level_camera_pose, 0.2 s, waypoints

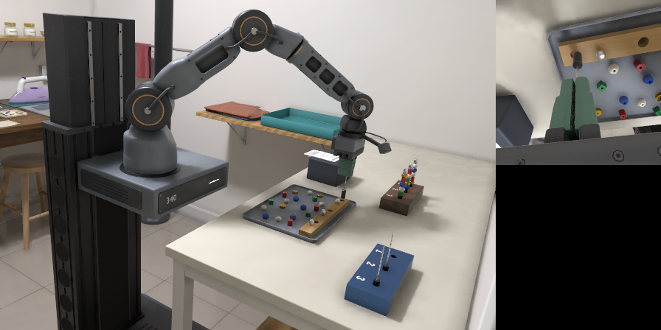R 305 369 1108, 0 100 0, -55 0 -84, 1. Base. Camera 477, 3 32 95, 100 -8 0
R576592527500600500445500416001 B500500500

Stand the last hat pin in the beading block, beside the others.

R579588506500600500446500416000
